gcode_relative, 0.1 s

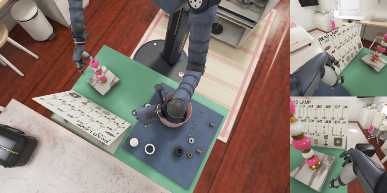R 571 -49 69, -13 56 -82, 97 23 0, 59, tips 15 -4 125, 15 97 125, 6 43 75, -10 41 66, -22 39 59. L 497 372 220, -4 -50 -86, -100 8 0, 18, tips 15 -23 125, 15 -70 126, 6 -43 75, -10 -40 66, -22 -39 59. Base. Camera 602 554 1081, -18 -24 -95, -80 60 0

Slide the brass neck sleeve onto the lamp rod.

T1 G91 G1 X0.0 Y0.0 Z0.0 A0.0 B0.0 C0.0 S59.2
T2 G91 G1 X-8.2 Y24.2 Z-8.7 A-0.1 B-0.1 C3.0 S17.8
